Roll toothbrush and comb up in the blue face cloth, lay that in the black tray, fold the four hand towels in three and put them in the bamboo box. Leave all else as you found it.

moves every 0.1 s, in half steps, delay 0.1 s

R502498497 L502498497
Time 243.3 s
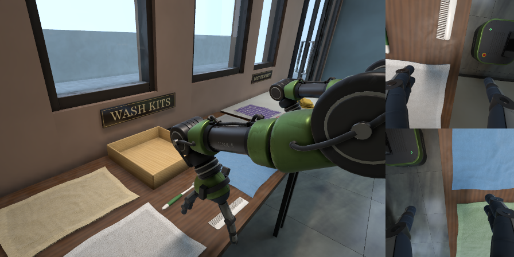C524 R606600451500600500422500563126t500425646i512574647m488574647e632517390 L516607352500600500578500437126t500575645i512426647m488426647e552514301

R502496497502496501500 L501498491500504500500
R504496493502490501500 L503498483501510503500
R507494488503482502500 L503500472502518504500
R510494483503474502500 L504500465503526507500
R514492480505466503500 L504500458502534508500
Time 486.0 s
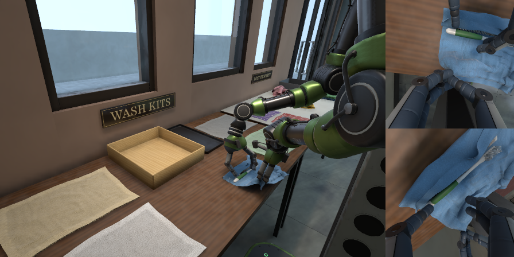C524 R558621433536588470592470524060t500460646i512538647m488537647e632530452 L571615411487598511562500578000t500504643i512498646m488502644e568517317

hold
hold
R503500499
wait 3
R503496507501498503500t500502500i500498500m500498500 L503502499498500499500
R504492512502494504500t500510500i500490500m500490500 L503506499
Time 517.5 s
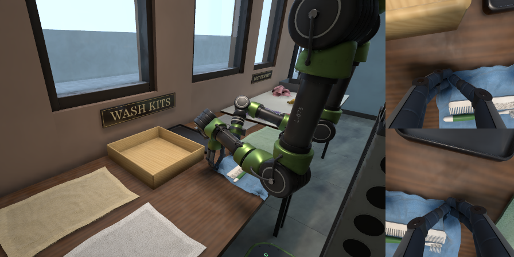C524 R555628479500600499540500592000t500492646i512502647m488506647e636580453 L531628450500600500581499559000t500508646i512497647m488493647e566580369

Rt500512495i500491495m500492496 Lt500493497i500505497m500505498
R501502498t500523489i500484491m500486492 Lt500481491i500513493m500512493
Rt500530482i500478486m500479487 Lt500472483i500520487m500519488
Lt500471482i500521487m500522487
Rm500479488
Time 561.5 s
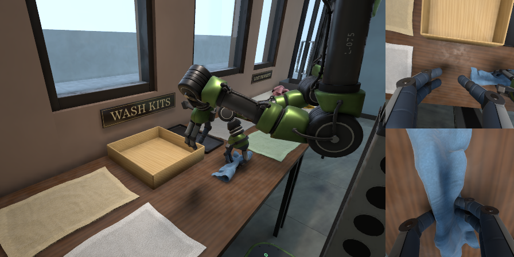C524 R553628452499600501422499563014t500485644i512516646m488516646e620542454 L508582414487599511563500578029t500524646i512477647m488477647e582543360

R503480499500502500500
R502476501t500502500m500498500
R503474502501506503500i500498500m500498500
R503476502501510503500
R502478504501512503500t500502500i500498500m500498500
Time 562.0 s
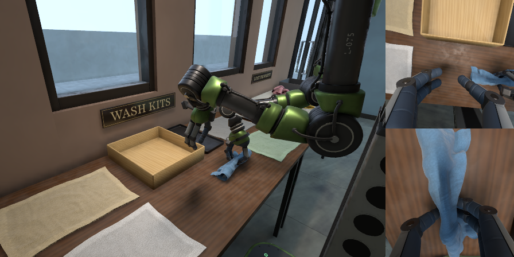C524 R553623452499600501424498565007t500488644i512512645m488512645e623542453 L508582414487599511563500578029t500524646i512477647m488477647e582543360

R502478504500514500500m500498500
R504480505500514500500i500498500m500498500
R504480505500514500500t500502500m500497500
R504480505501514503500t500503499i500498499
R504480505501516503500i500497499
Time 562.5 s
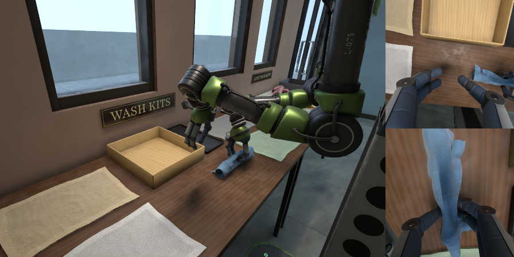C524 R553619454498600501431498572006t500488644i512511646m488511646e625543453 L508582414487599511563500578029t500524646i512477647m488477647e582543360

R503482502501514503500m500497499
R503484502500512500500t500503499
R502486504500510500500
R502490504500508500500
R502492501
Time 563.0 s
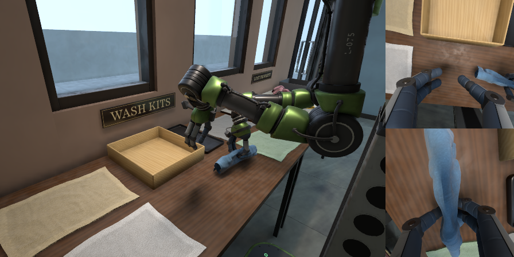C524 R554616454498600502438497579005t500489644i512511645m488511646e628543453 L508582414487599511563500578029t500524646i512477647m488477647e582543360

hold
R503498499
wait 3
R503496502500504500500
R502494504500508500500
R502492508500516500500
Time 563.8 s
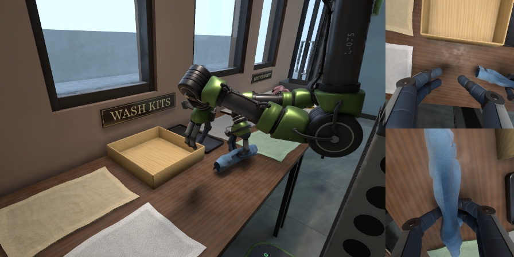C524 R554615455498600502440497580005t500489644i512511645m488511646e628543453 L508582414487599511563500578029t500524646i512477647m488477647e582543360

R504490509499520502500
R504490512499524502500
R504488512499526502500
R503488514500530500500
R503486514500530500500
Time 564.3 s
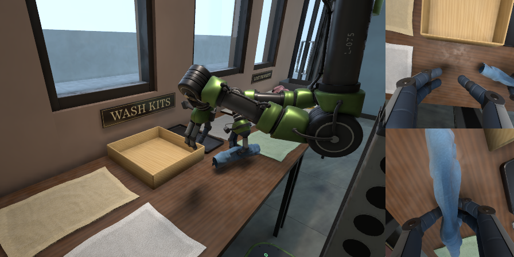C524 R554613457497600502452497588005t500489644i512511645m488511646e631543453 L508582414487599511563500578029t500524646i512477647m488477647e582543360

R505486515502530501500
R505486515501530503500
R506486513499530502500
R503486514499528502500
R505488515500528500500
